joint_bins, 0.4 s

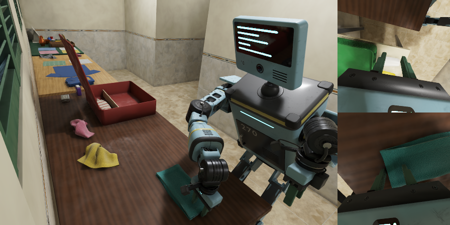R joints 122 -14 -101 52 95 -90 65, 543 87 18, -1 -16 -99, -1 -99 16, 45. L joints 153 63 -100 120 113 -100 -34, 409 301 209, -2 1 -100, -100 2 2, 41. Torso joints 355. Base. Camera 946 422 654, -51 -73 -45, -83 55 6

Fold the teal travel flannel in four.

127 129 128 129 127 129 128 94 128 128 128 128 128 128 128 94 128 128 128 128
